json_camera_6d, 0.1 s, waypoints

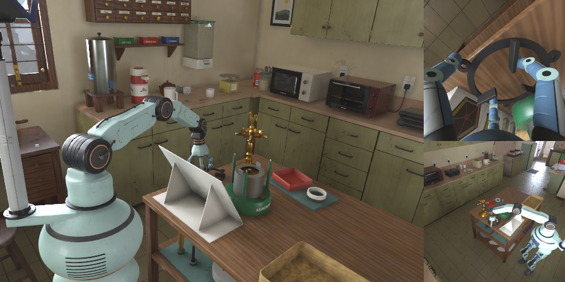R -53 157 1703, 8 95 29, 91 5 -42, 103, tips 0 -71 146, 44 22 148, -52 28 147. Base. Camera 846, 5 -92 -38
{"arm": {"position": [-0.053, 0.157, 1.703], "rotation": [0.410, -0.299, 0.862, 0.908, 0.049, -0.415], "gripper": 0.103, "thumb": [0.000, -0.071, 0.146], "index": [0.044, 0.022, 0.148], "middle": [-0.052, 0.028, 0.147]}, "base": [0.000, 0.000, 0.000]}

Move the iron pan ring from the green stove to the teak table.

{"arm": {"position": [-0.054, 0.172, 1.708], "rotation": [0.468, -0.291, 0.834, 0.880, 0.068, -0.470], "gripper": 0.088, "thumb": [-0.002, -0.038, 0.147], "index": [0.035, 0.012, 0.146], "middle": [-0.026, -0.002, 0.141]}, "base": [0.000, 0.000, 0.000]}
